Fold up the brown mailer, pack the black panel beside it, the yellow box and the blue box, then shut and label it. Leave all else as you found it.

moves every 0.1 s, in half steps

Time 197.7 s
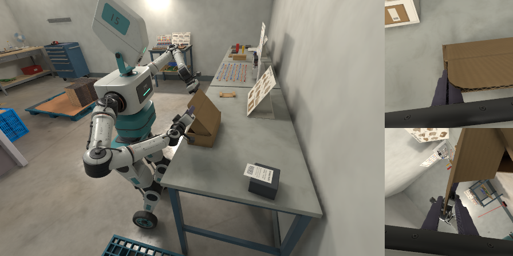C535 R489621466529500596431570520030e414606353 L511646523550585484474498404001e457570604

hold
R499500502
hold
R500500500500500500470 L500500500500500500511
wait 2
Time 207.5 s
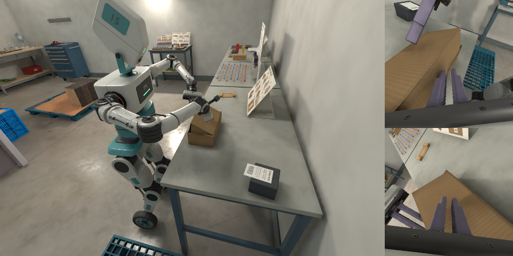C535 R515643487522564573532566432013e454593379 L490652499501555417406472480012e449590614

R450472515
R452480516e491472492
R458492512e491476492
R465510511e495490496
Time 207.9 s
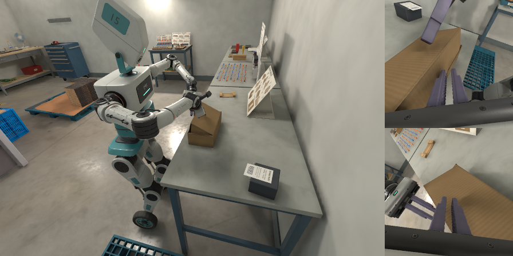C535 R505639490522565573532566432013e452587377 L490652499502555417406472480012e449590614

R470526509e497500497 L499500502
R477534508e499506497 L486494507
R475544507e502508501 L474486510
R482540507 L477482518
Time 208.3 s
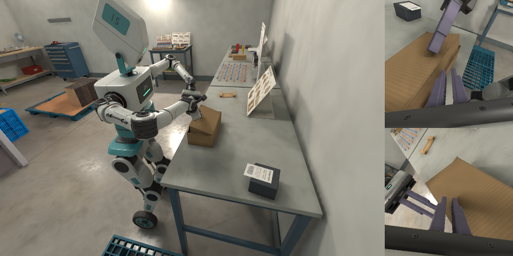C535 R500645492523564573532566432013e452587376 L487650500502556417406472479012e445591616

R484540506 L490478524
R487534505 L498476530
R490528502 L502478529
R493524501 L503486519
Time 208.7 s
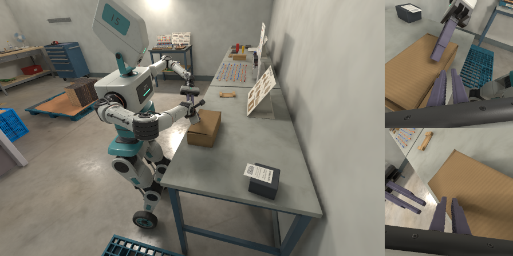C535 R498652492522564573532566432013e453590377 L486645506502555417406472479012e438592619

R495520502
R497512501
hold
hold
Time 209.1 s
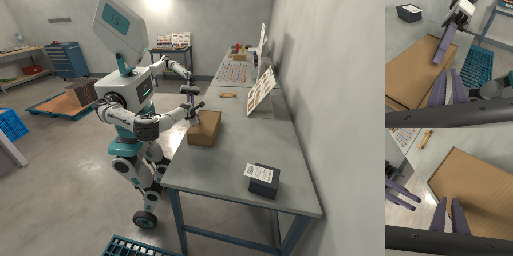C535 R498654493522564573532566432013e453591377 L486645507502556417406472479012e437592619

R499466497499500502517
R503434488501500503500
R515442461508508501500
R526474431514518504500
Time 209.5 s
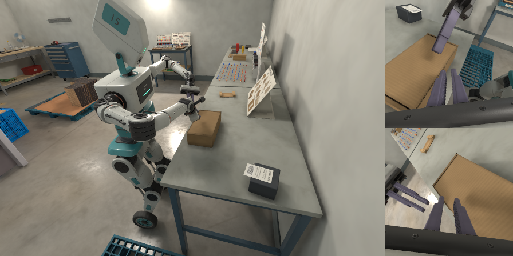C535 R499644489523563574530568433030e449588373 L486645507502555417406472479012e437592619

R535498410517522507500
R537510400518522508500
R538514397518524508500
R539516395518526508500
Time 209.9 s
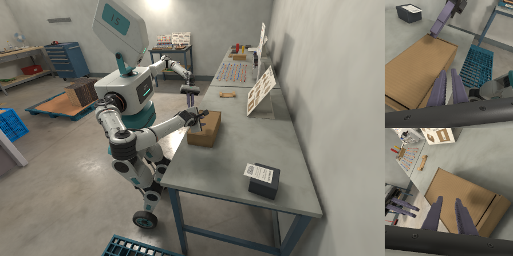C535 R507645467533554577514578439030e434597360 L486645507502555417406472479012e437592619

R539516395518524508500
R539516395519524506500
R539516395519524506500 L500500500
R539516395517524505500
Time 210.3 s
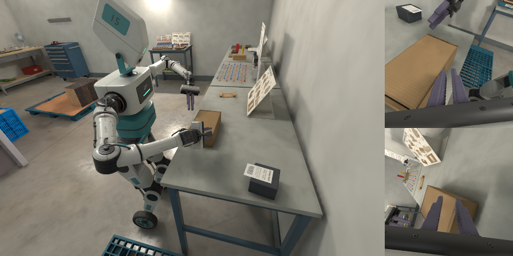C535 R515649443545545577499587450030e420605355 L486645507502555417406472479012e437592619

R541516396518524503500
R541516396519526497500
R539516395519526495500e473520497
R540516393519524495500
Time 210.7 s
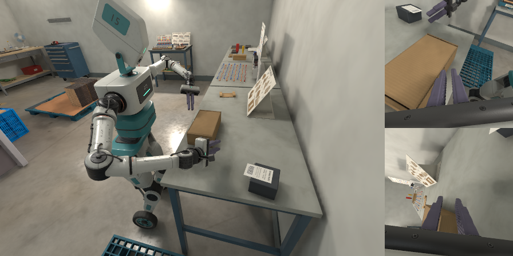C535 R524652420560534573491593464030e413611353 L486645507502555417406472479012e437592619

R540516393519524495500
R539518395519526495500
R540516393518526495500
R537516394518524495500
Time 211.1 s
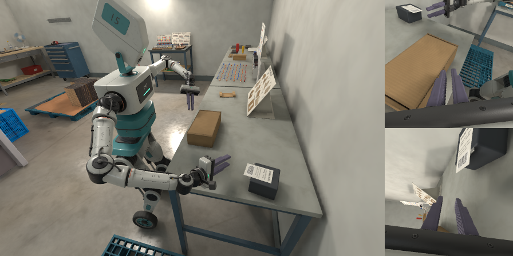C535 R533656395573521564489597480030e412617355 L486645507502556417406472479012e437592619

R536516398519524497500
R533516410517522496500
R520510448510514498500
R507504483
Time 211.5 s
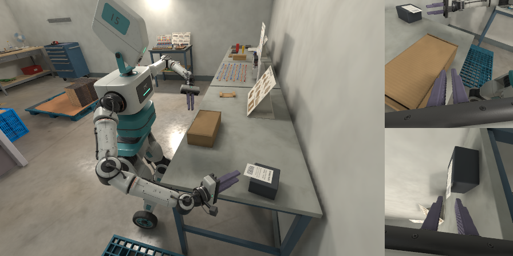C535 R539659377582512555490599494030e416624358 L486645507502556417406472479012e437592619

R501500498
hold
R503500503
R515502511
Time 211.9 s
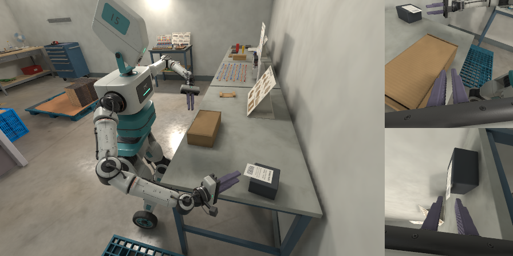C535 R540659377583512555490599493030e416624358 L486645507502556417406472479012e437592619

R530504522
R534506523
R531504520
R527504518
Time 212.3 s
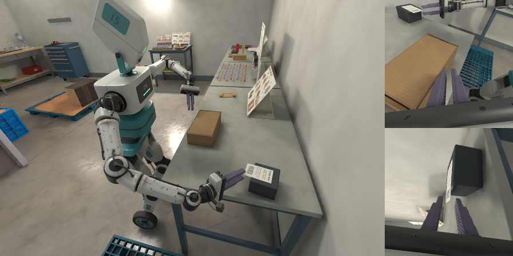C535 R546660382583512555490599493030e422626361 L486645507502556417406472479012e437592619

R526502516
R516502509
R506502502
hold
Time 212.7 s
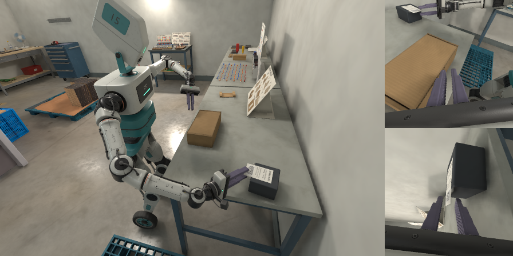C535 R550660384583512555490599493030e425627363 L486645507502556417406472479012e437592619

hold
R499500502500500500470 L500500500500500500487
hold
hold
hold
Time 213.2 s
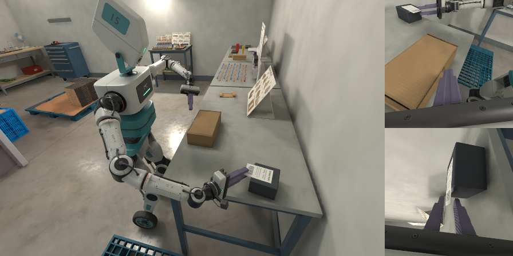C535 R550660384583512555490599493013e425627363 L486645507502556417406472479000e437592619

hold
hold
hold
hold
R500502500 L508500501
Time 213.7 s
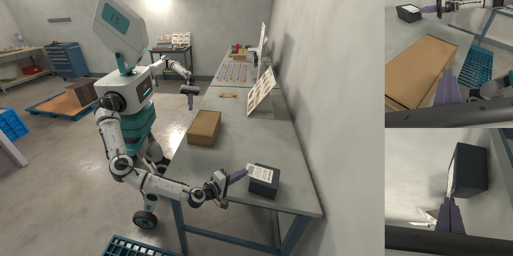C535 R550660384583512555490599493000e425627363 L486645507502556417406472479000e437592619

R500486500 L545496502512508497500
R500466500 L584492502525518493500
R498456499 L604490502527522492500
R497452497 L606488502527520492500
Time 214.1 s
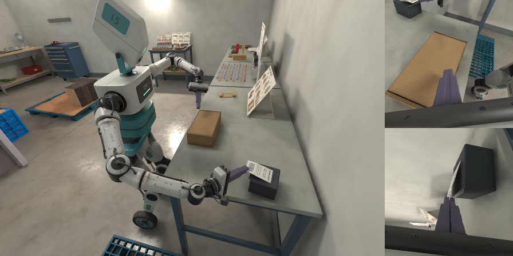C535 R550654384583512555490599493000e423623361 L502643508495567426403478487000e453585611

R493436501 L605490504530520491500
R484424511 L605490504528520490500
R475442548500496500500 L606490502527520488500
R471470588500490500500 L607494505527518483500e565474400
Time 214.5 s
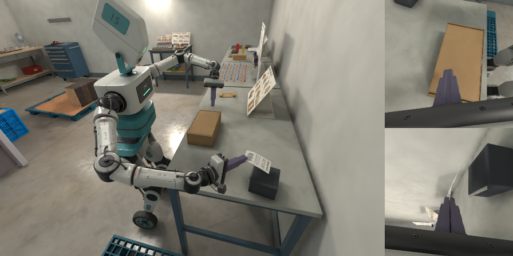C535 R546640389582513555489599493000e417616356 L525641508489581443401486499000e472578591

R473490602501490498500 L607496505525518483500
R474496600501492498500e493496497 L602494505524518484500
R477498588500492500500e501494498 L585496504521514487500
R482498573500492500500 L567498505516512487500
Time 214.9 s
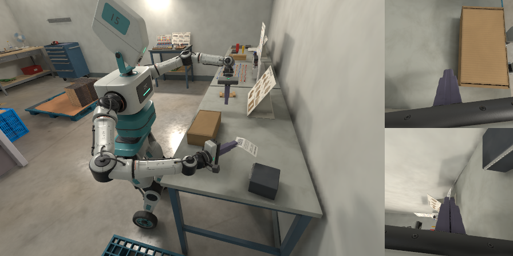C535 R541638410579512560490599492000e415615355 L547639509491591458401496511000e483577567

R483500569500494500500 L560500507516510489500
R482500577500494500500 L544500504512506492500
R476500594500492500500 L519502502
R472500605500490500500 L507500505
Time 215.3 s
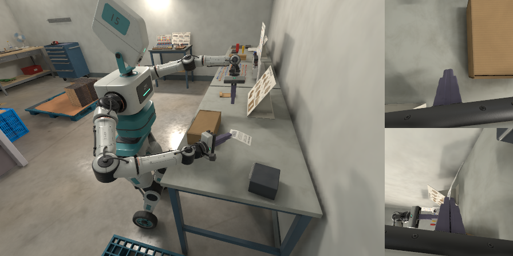C535 R536638428576512564491599492000e417616356 L555639509494594466401499517000e487580551

R472498610500490500500
R473500608500490500500
R472502610500490500500
R472502610500492500500
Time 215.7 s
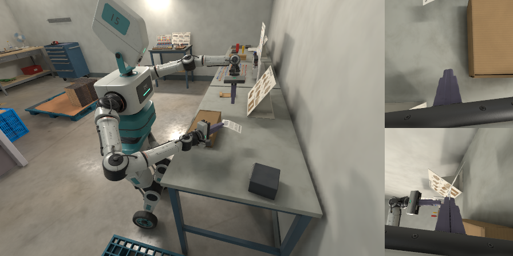C535 R530638453571512570491599491000e424619359 L555639510494594466401500516000e487580551

R472504610500492500500
R473504608500490500500
R473504608500490500500
R472502604500492500500
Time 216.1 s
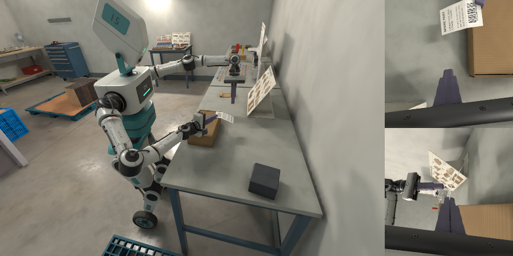C535 R524639477566512574492599491000e435622367 L556639510494594466401500516000e487580551

R473504597500492500500
R480504572
R492500534500498500500
hold
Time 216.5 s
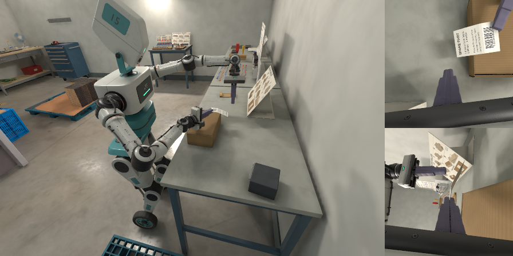C535 R520640493563512577493599491000e443625375 L556639510494594466401500516000e487580551

R501500498
hold
hold
hold
R501500498
